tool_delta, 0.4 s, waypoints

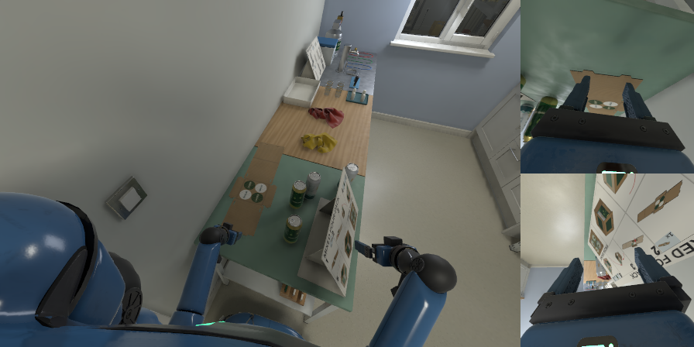R 367 654 251, -1 82 58, -100 0 -1, 94. L -123 865 390, 19 86 48, -93 0 37, 60. Base. Camera 918, 0 76 65, 100 0 0

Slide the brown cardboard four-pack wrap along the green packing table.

R500500500 L373509569495491493500 B500500500
